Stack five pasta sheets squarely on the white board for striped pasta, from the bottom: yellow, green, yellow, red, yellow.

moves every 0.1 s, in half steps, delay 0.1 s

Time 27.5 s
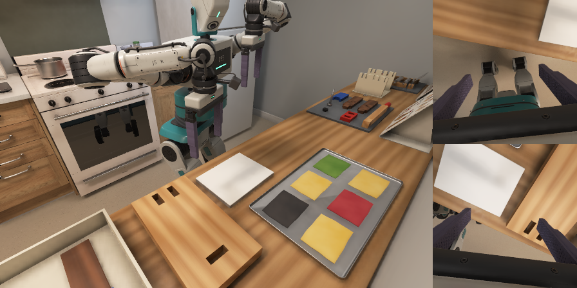C533 R492597396500600500451500413128e417540400 L535574479500600500451500413128e574518543

hold
B500500498
B501500491
B503500482
B505500472
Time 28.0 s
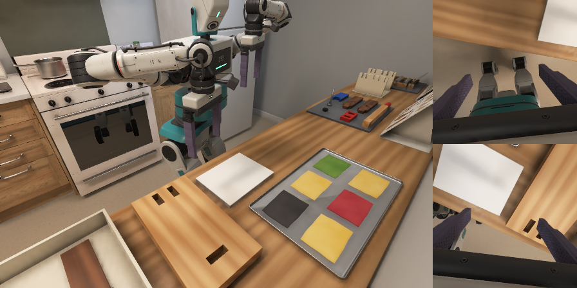C533 R490597395500600500449500414128e416540400 L535574478500600500449500414128e574518542

R498500499 B506500464
B507500456
L498500499 B508499449
B509499443
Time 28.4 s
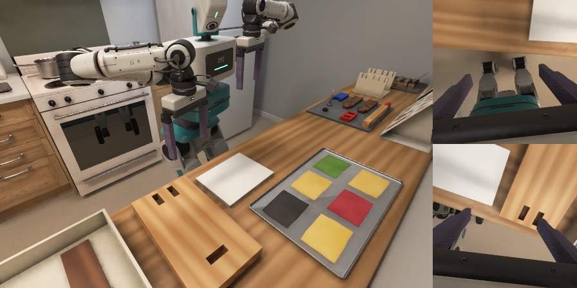C533 R476597393500600500439500421128e405540406 L531574469500600500439500421128e577518530

B510500437
R498500499 B511500431
L500500500 B511499427
B512499424
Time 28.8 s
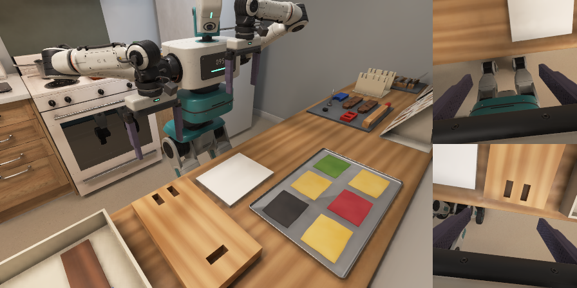C533 R453597392500600500424500435128e387540419 L523574456500600500425500434128e580518507

B512499422
B513499421
B513499421
B512499422
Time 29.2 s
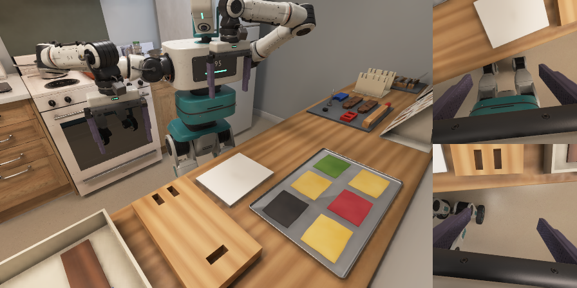C533 R426597397500600500411500455128e369541439 L509574443500600500411500455128e577518478

B512499424
B511499427
B511499430
B510500435
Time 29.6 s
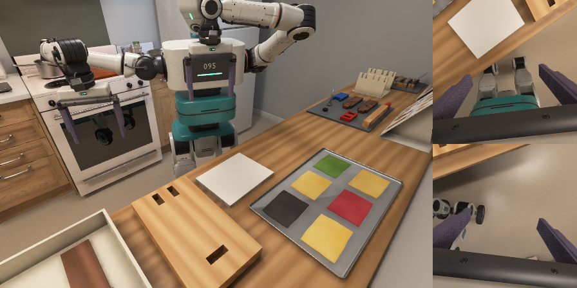C533 R402597409500600500403500477128e356541463 L493574433500600500403500477128e568518452

B509500441
B508499448
B507499455
R500502500 B506500463
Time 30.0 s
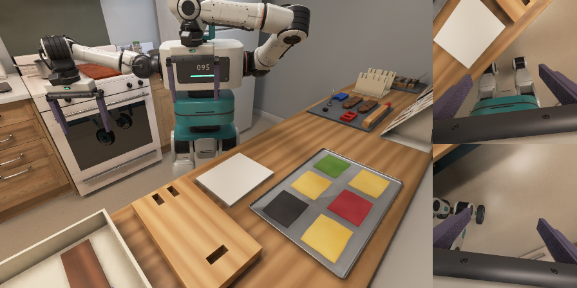C533 R386597421500600500400500494128e350541484 L480574429500600500400500494128e556518433

B505500471
B503500479
R502500499 L502500499 B502500488
hold
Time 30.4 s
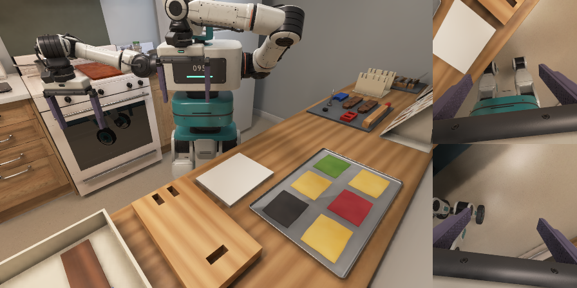C533 R380597427500600500400500503128e349540495 L474574428500600500400500503128e549518424

R502498499
hold
hold
hold
E512499
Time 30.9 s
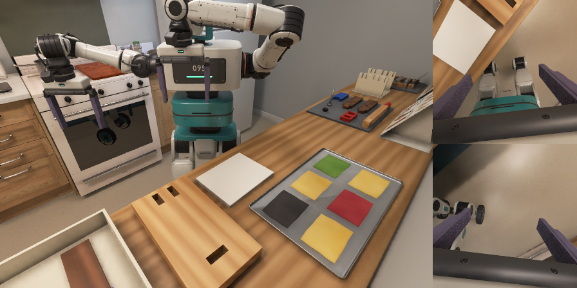C533 R380597427500600500400500503128e349540495 L474574428500600500400500503128e549518424

E536495
E568491
E600487
E625484
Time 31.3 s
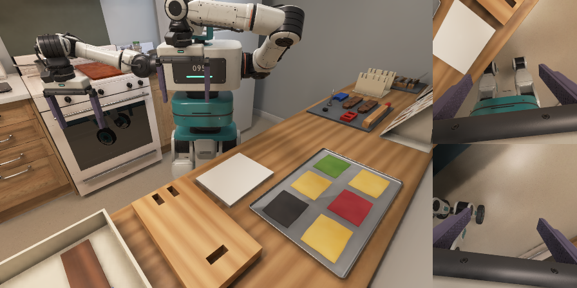C533 R380597427500600500400500503128e349540495 L474574428500600500400500503128e549518424

E641482
E645482
E637483
E618485
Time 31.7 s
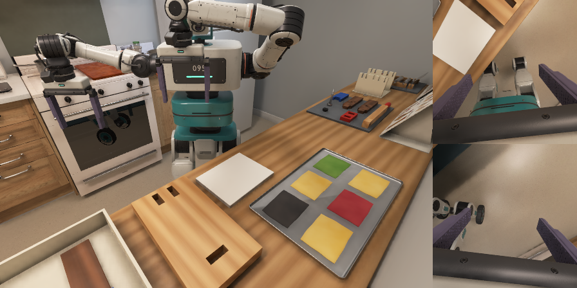C533 R380597427500600500400500503128e349540495 L474574427500600500400500503128e549518424

E589489
E554493
hold
hold
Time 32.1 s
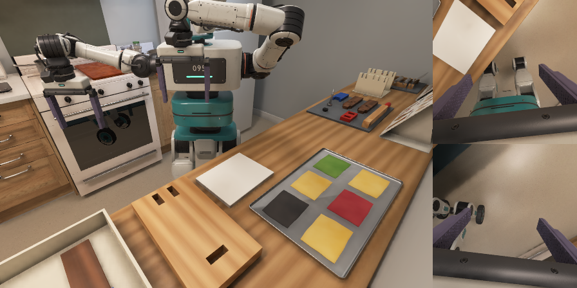C533 R380597427500600500400500503128e349540495 L474574427500600500400500503128e549518424

hold
hold
hold
hold
L517506497
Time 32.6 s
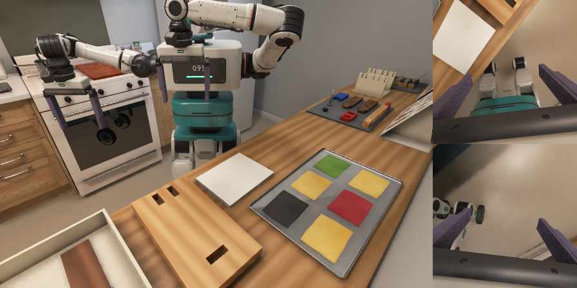C533 R380597427500600500400500503128e349540495 L474574427500600500400500503128e549518424

L538512494
L556518489
L568522488
L581528487500494500500
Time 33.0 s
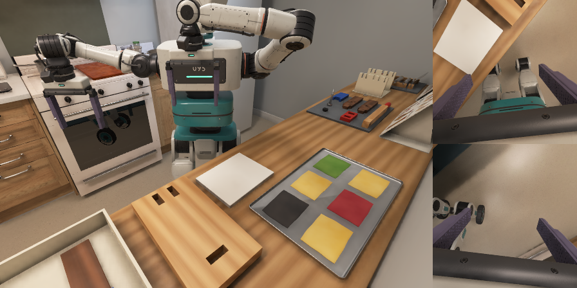C533 R380597427500600500400500503128e349540495 L484577426499600500400499503128e556521423

L592530485500488500500e593524516
L598532484501486498500e594526525
L600532483501484498460e593534531
L600532483501484498460e591538537
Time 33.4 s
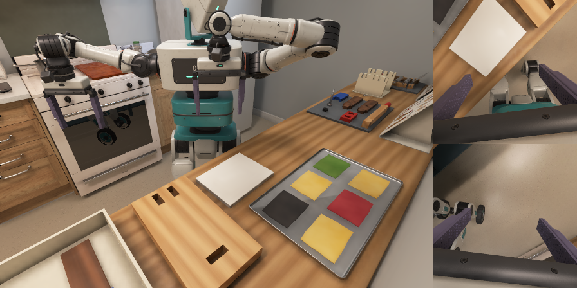C533 R380597427500600500400500503128e349540495 L504584422499600500400499494128e576527426

L599532482499486497460e586538544
L598534484499486497500e580540549
L598532484501484498460e576542556
L600532483501484498471e570542561
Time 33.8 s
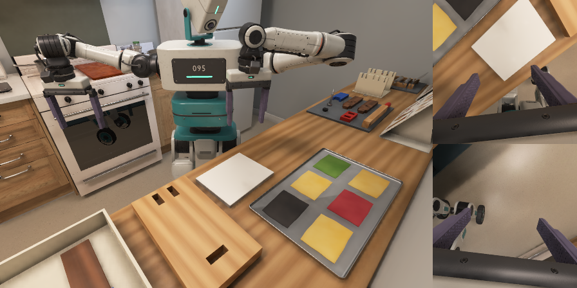C533 R380597427500600500400500503128e349540495 L527591419499600500402499482089e596536436

L600532483498486499500e562542566
L598532484498486499500e555538568
L598532484501484498500
L599532482501484498500
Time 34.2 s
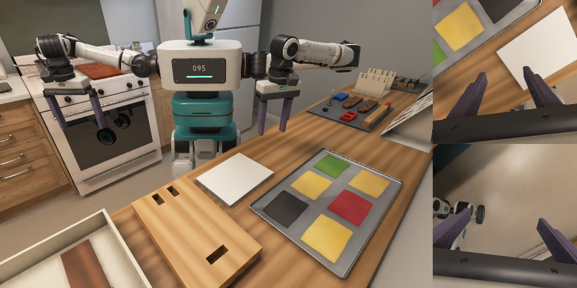C533 R380597427500600500400500503128e349540495 L549598415499600500404499471070e611545451

L599532482499484497500
L599532482499484497500
L599532482498486499500
L599534482498486499500
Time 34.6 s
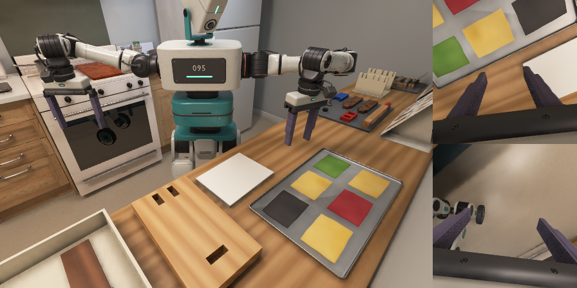C533 R380597427500600500400500503128e349540495 L571606411499600501409500459070e618553465

L599534482499484497500
L599532482499484497500
L599532482498486499500
L598532484500486500500
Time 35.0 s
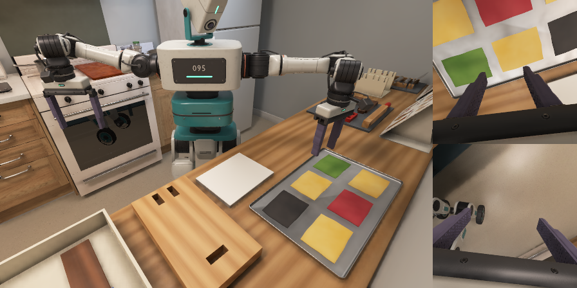C533 R380597427500600500400500503128e349540495 L593613407500600500414500449070e621557475

L598532484500484500500
L597532481498484499500
L594530481499486497500
L586528483499492497500
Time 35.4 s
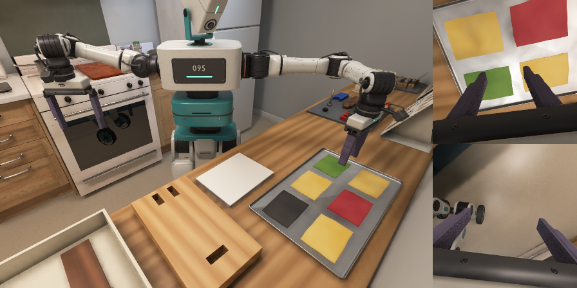C533 R380597427500600500400500503128e349540495 L616621404499600501421500439070e622559478

L576526484
L564520487
L553516490
L540514491498498499500
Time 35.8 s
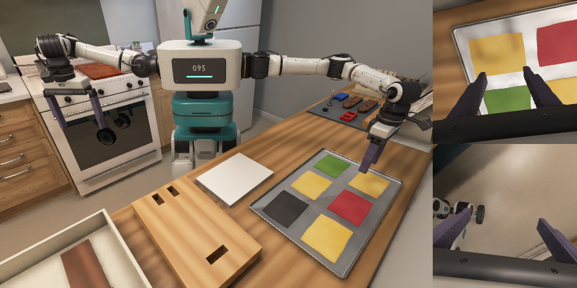C533 R380597427500600500400500503128e349540495 L632626401499600501422500438070e621559475

L527510492
L515504496
hold
hold
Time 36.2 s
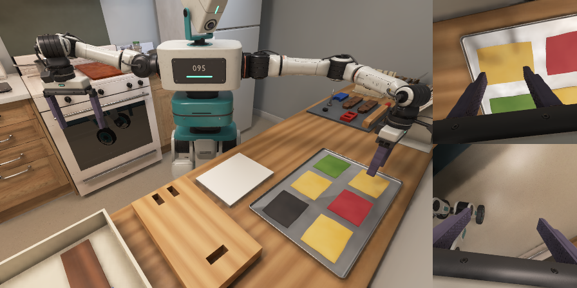C533 R380597427500600500400500503128e349540495 L637628400500600500422500437070e621559473

hold
L499518497
L499536494
L499544494
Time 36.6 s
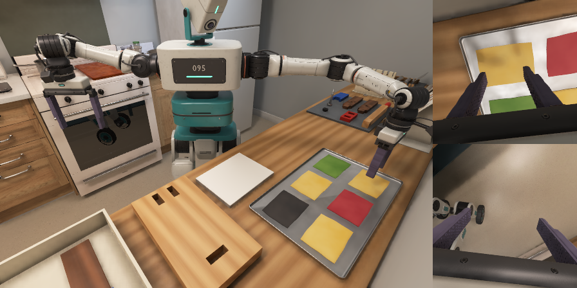C533 R380597427500600500400500503128e349540495 L637632399500600500422500437070e620560472

L498544496
L498540496
L499534497
L500526500
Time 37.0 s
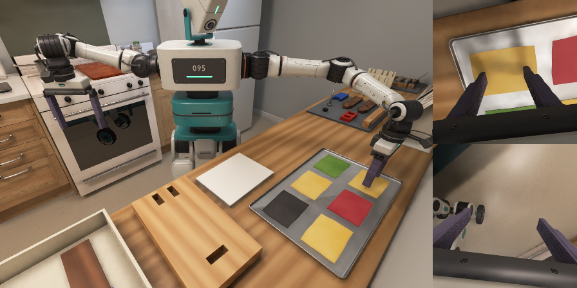C533 R380597427500600500400500503128e349540495 L637640398500600500422500437070e620561471

L502518501
L500510500
hold
hold
hold
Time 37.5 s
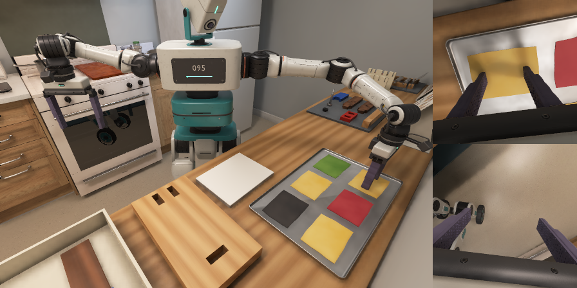C533 R380597427500600500400500503128e349540495 L637642398500600500422500437070e620562470

L500508500
L500506500500500500490
L500506500500500500490
L500506500500500500490
L502506501500500500490
L502506501500500500490
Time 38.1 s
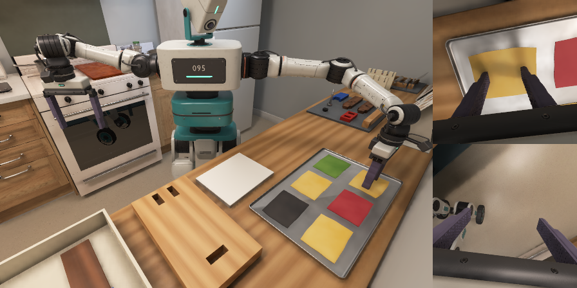C533 R380597427500600500400500503128e349540495 L637642398500600500422500437053e620562471

L502506501502500501490
L500506500502500501490
L500506500500500500490
hold
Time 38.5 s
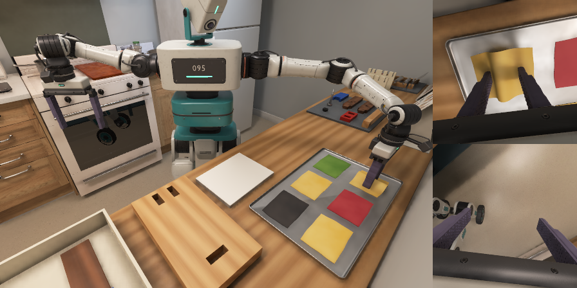C533 R380597427500600500400500503128e349540495 L637642398500600500423500437051e620562470

hold
L501506503500500500490
hold
L500506500502500501497
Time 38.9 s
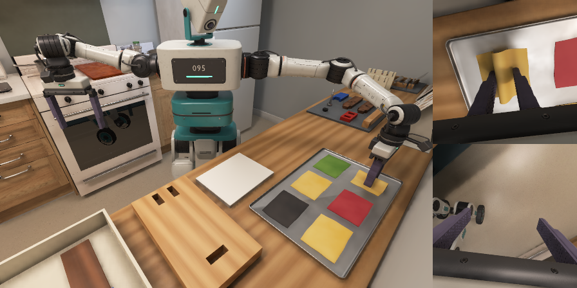C533 R380597427500600500400500503128e349540495 L637642398500600500423500437031e620562471

hold
hold
hold
L500506500500500500490
L500508500500500500490
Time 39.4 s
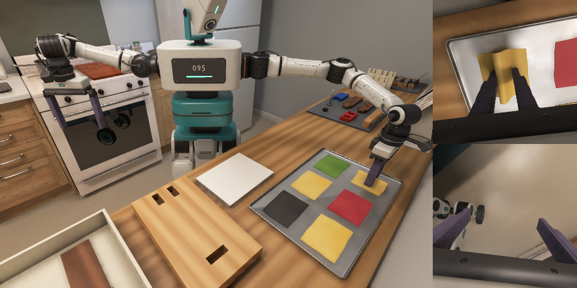C533 R380597427500600500400500503128e349540495 L637642398500600500423500437029e620562470

L501508503500500500490
L501508503500500500490
L501508503500500500490
L499508502500500500494
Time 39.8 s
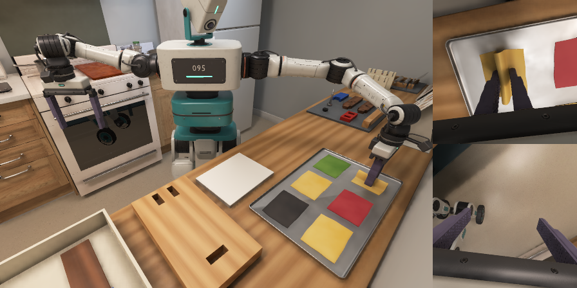C533 R380597427500600500400500503128e349540495 L637642398500600500423500437012e620562471

hold
hold
L502508501
hold
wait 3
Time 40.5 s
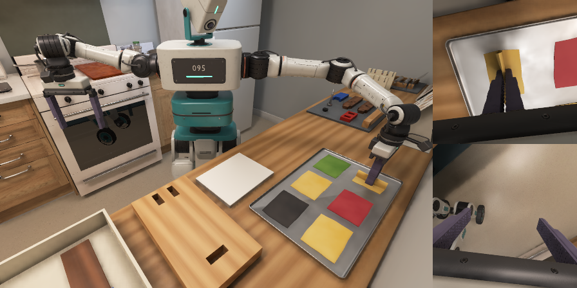C533 R380597427500600500400500503128e349540495 L637642398500600499423500436004e620562471

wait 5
L502488501
L499468502
L484446502
L463436504
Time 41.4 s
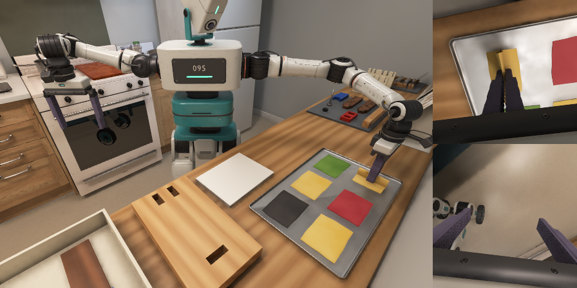C533 R380597427500600500400500503128e349540495 L636637399500600500423500436004e620561471

L435446507
L410462509
L395478509
L391492511502498501500
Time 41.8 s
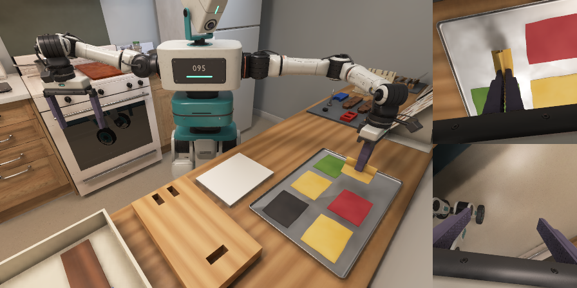C533 R380597427500600500400500503128e349540495 L620626400501600499423500437004e621560475

L390500513
L390502510
L390502510
Re500500500 L390502510501498503500e493494467
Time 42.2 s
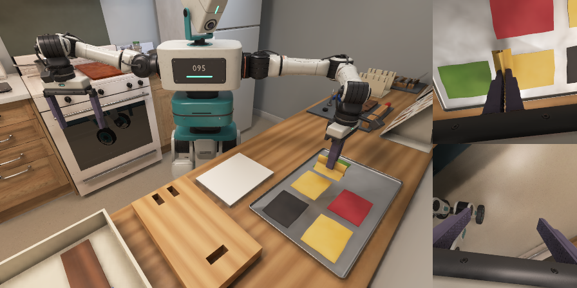C533 R380597427500600500400500503128e349540495 L596626402501600500423500436004e621560474

L390502510
L390500510
L390502513502498501500
L391502511
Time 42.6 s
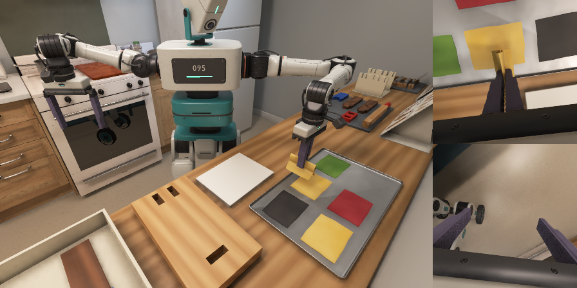C533 R380597427500600500400500503128e349540495 L571626405501600500424500435004e618559465

L390502510e466494429
L390500510e461492426
L392500510e455496424
L395502509501498503500e448498427
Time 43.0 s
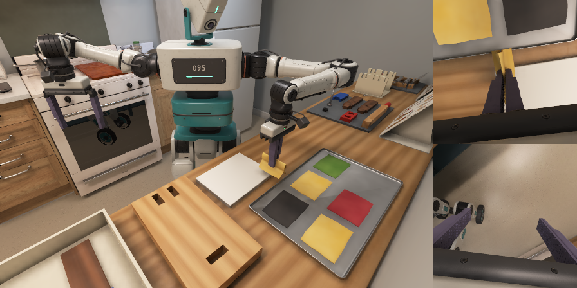C533 R380597427500600500400500503128e349540495 L546626407501600500424501434004e611558449

L402502509e446498433
L412500509e442496439
L427500509
L441500506
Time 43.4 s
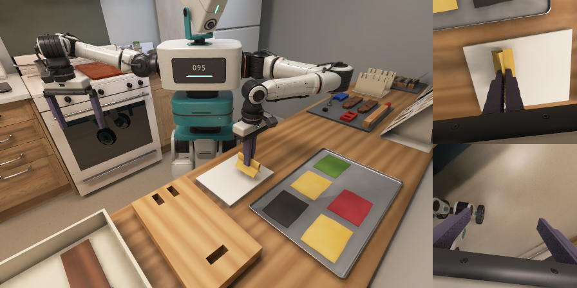C533 R380597427500600500400500503128e349540495 L525627409500600500425500434004e598557433

L455500503
L466500504
L482500502
hold
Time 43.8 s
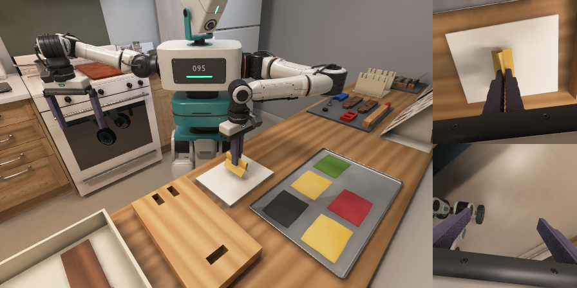C533 R380597427500600500400500503128e349540495 L516627410500600500425500434004e590557426

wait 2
L500500500
hold
L500502500
L501514496500498500500
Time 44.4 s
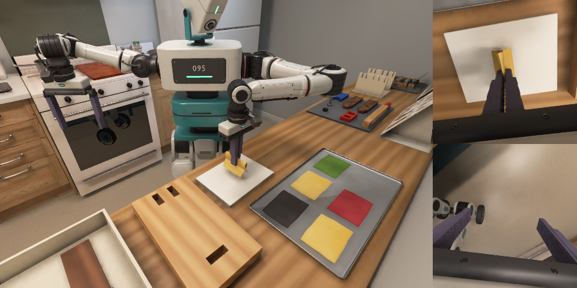C533 R380597427500600500400500503128e349540495 L516627410500600500425500434004e590557426

L501528491
L500536493500498500500
L499536497
L500532500
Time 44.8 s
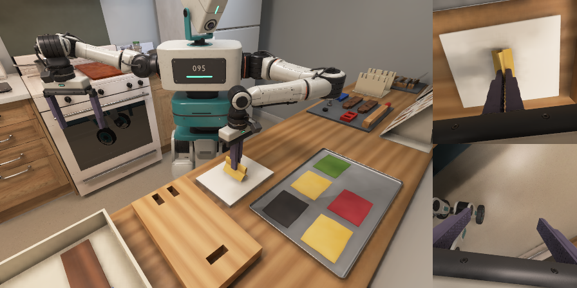C533 R380597427500600500400500503128e349540495 L516632409500600500426500433004e589560426

L500526500
L500522500
L500516500
L500508500
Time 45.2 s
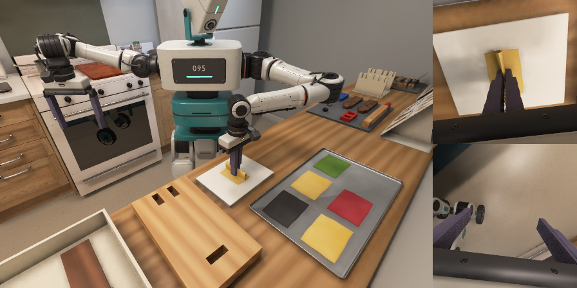C533 R380597427500600500400500503128e349540495 L516638409500600500426500433004e589563426

hold
hold
L500500500
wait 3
L500502500500500500540
L500504500500500500540
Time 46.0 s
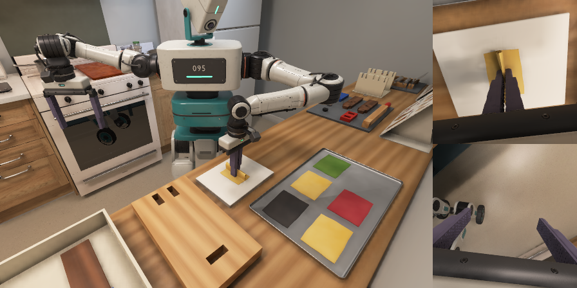C533 R380597427500600500400500503128e349540495 L516639409500600500426500433004e589564426

L500506500500500500540
L502506501500500500540
L502506504501500498533
hold
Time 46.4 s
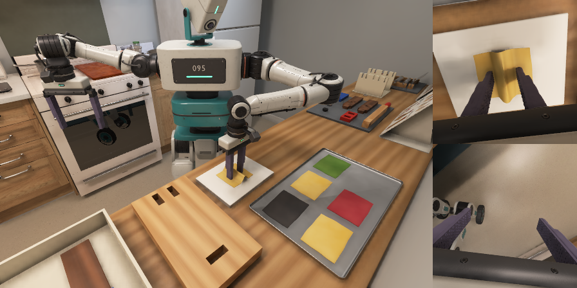C533 R380597427500600500400500503128e349540495 L516639409500600500426500433043e589564425

hold
hold
hold
hold
hold
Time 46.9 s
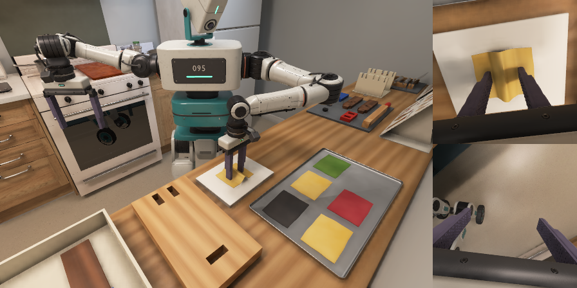C533 R380597427500600500400500503128e349540495 L516639409500600500426500433061e589564425

L502506501
hold
hold
hold
L502508501
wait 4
L502492501
L506474502
L519456503
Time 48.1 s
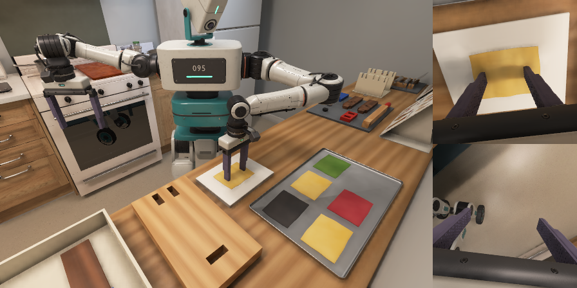C533 R380597427500600500400500503128e349540495 L516638409500600500426500433072e589563425

L542450506
L570462511500502500500
L591476515
L603488516500502500500
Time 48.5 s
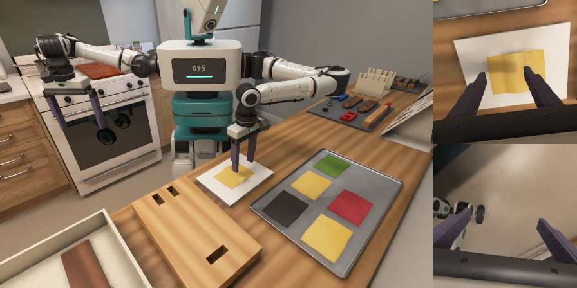C533 R380597427500600500400500503128e349540495 L525629410500600500426500433072e597559432

L604494517
L604500517501502498500
L605502515501502498500
L607502516501502498500
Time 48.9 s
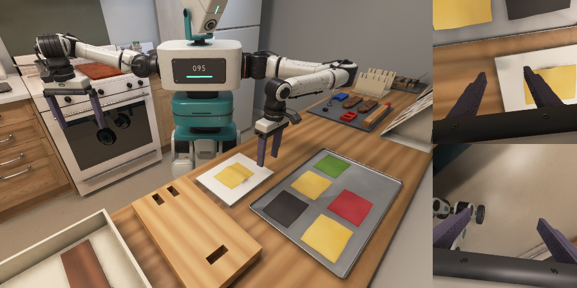C533 R380597427500600500400500503128e349540495 L549627414499600500425499434072e613559453

L606502518501502498500
L606502518501502498500
L605502515501504498500
L605502515
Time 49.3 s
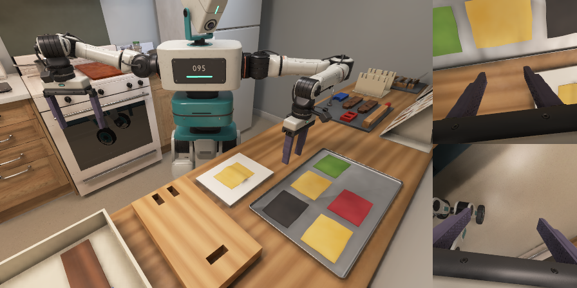C533 R380597427500600500400500503128e349540495 L572628418499600500424500436072e621560475

L605502515498502499500
L603502516498502499500
Re500500500 L598500515e498506549
L586500512501502498500e497508537
